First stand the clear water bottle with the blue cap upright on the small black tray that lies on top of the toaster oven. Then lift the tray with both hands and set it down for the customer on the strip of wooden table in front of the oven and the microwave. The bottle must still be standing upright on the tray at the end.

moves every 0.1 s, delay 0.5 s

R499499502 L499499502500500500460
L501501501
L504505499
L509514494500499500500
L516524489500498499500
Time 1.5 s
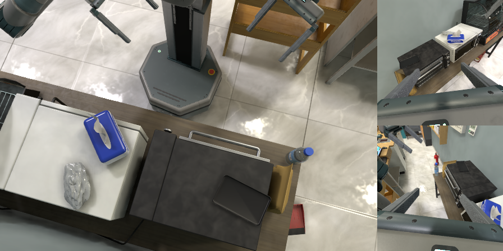C576 R463712382566562458440511421128e354722394 L557714365440559446433501575128e636736445

L523535484501496499500
L530543479501496499500e489524519
L534550476501495499500e487527519
L536553475501495498500e487526517
L536555474501495498500e488523514
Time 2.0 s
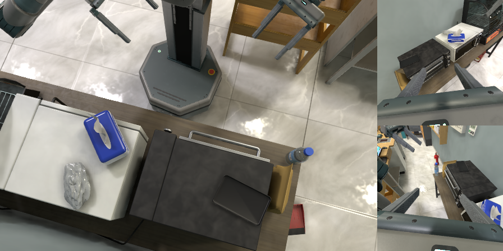C576 R463712382566563458440511421128e354722394 L559717363440559445433501574088e635737447

L537556474502495498500e489521511
L537556474502494498500e490519508
L537556474502494498500e491518505
L537556474501494497500e492517501
L538555474501494497500e494515498
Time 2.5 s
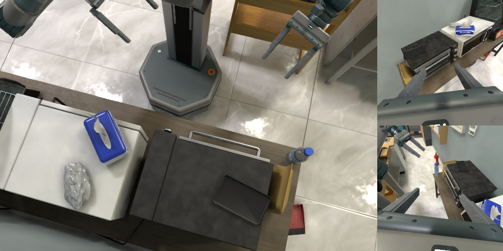C576 R463712382566563458440511421128e354722394 L571736354443560443429500571088e631747454

L538555474501495498500e495514495
L538555474502495498500e496513492
L538555474502495498500e497512489
L537555474502494498500e497513486
L537555474502494498500e497514484
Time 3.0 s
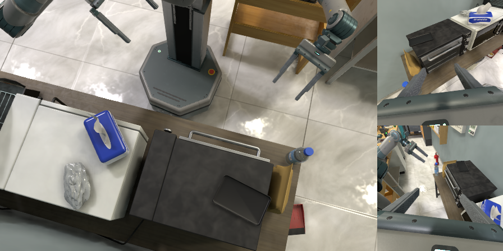C576 R463712382566563458440511421128e354722394 L586759342449562441425500566088e627756457

L537555473501494498500e497514481
L537555474501495498500e498513478
L538555474501495498500e498513475
L537554474502495498500e497513472
L537554473502494498500e497513470
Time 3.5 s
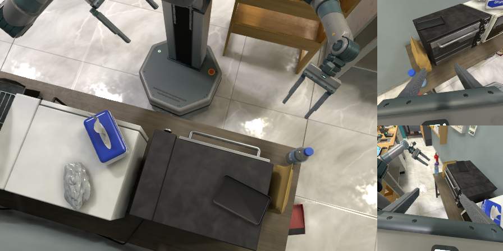C576 R463712382566563458440511421128e354722394 L600779332453564439421500561088e625761454

L535550475502494498500e496512470
L531545478
L524534484501496499500
L517524489
L510513494
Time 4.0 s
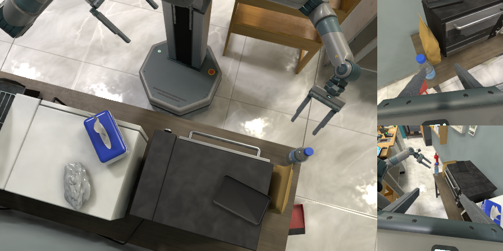C576 R463712382566563458440511421128e354722394 L617804320458566438417500555088e623767445

L505506498
L502501500500499499500
hold
hold
hold
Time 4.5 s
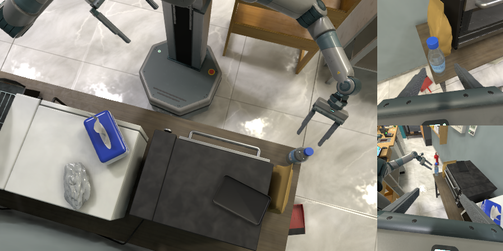C576 R463712381566563458440511421128e354722394 L628820312462568437414499551088e622771434

hold
hold
L499497502
hold
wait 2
L498501498
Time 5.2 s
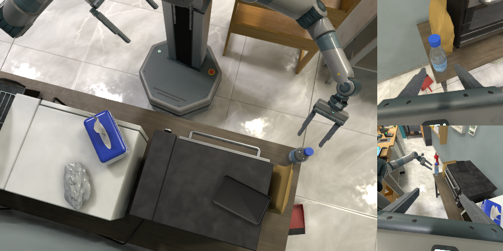C576 R463712382566563458440511421128e354722394 L629822311463568437413500550088e622771433

L495505493
L491512485
L488518477e494510476
L485522472e491512470
L484523470e490512469
L485519474e491510472
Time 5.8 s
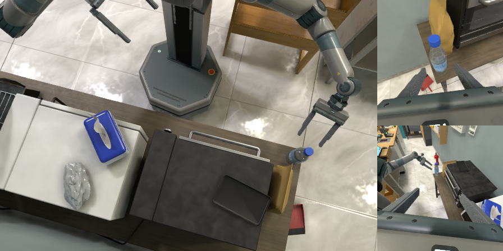C576 R463712382566563458440511421128e354722394 L629821311463568437413500550088e622771433

L487514479
L490508484
L492505488500500500493
L495503493
L497501497500500500493
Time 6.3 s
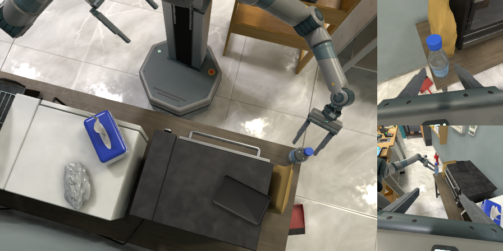C576 R463712381566563458440511421128e354722394 L624829302463568437413500550088e620775425

L498500499
L499499501500500499493
hold
L499498501500500500493
hold
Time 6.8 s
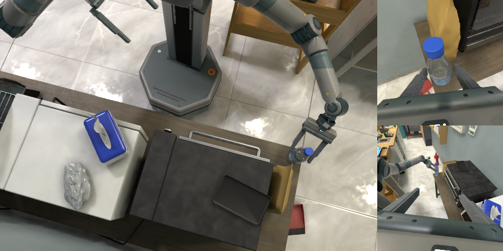C576 R463712382566563458440511421128e354722394 L620833295463568437413500550081e618777418

L499498501500500500493
hold
hold
R500502499500500500460 L499493502
R502504495500500500460 L498487503
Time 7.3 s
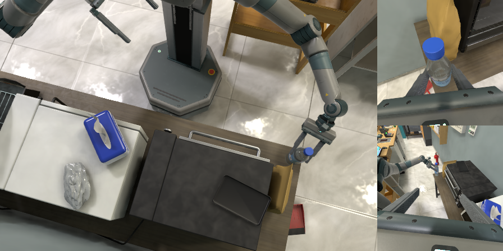C576 R463712382566563458440511421128e354722394 L620834294464568437413500550064e618777417

R504509487500499501460 L494475503
R507514480499498501460 L489462504499501500500e509489507
R509520471499498502467 L483447505499502500500e512485509
R512526464499498502500 L478438506499503500500e513481508
R514529458500497503500 L475432505499503501500e515477506
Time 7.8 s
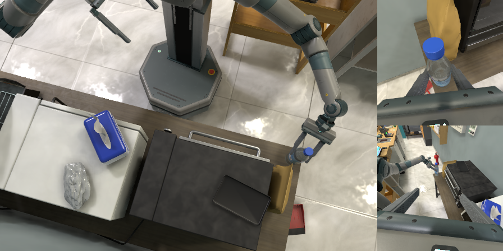C576 R463712381566563458440511421124e354722394 L620834294464569437413500550063e618777417

R515532454500497503500 L474430506499503501500e515476504
R516532453499497503500 L475429507e514477502
R516533452499497503500 L475429508499503500500e513477500
R516533453499497503500 L476428509499503500500e512477497
R516532453499497503500 L475428509e511478494
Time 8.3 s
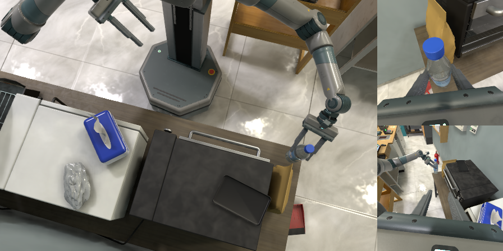C576 R467718372566564460441510420050e358730393 L615819295463569438414500551063e622771421

R515532452499497503500 L475429508499503501500e510478490
R515532452499497503500 L473429505e509477484
R515532451499497503500 L469433497499503500500e509473476
R516533452499497503500 L463437488e508469466
R516532451499497503500 L458447476499502500500e506465457
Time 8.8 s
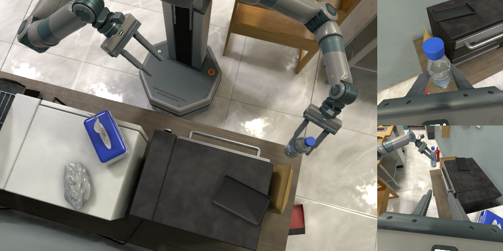C576 R473732352565567463445508417050e365741390 L605792298461569439416500554063e628762423

R515532451499497503500 L454457466499502501500e504460452
R515532451499497502500 L452468459e502455449
R515532452499498502500 L452477455e501445450
R516532452499497502500 L452484452499501500500e498433448
R516531453498497503500 L452489450e493427446
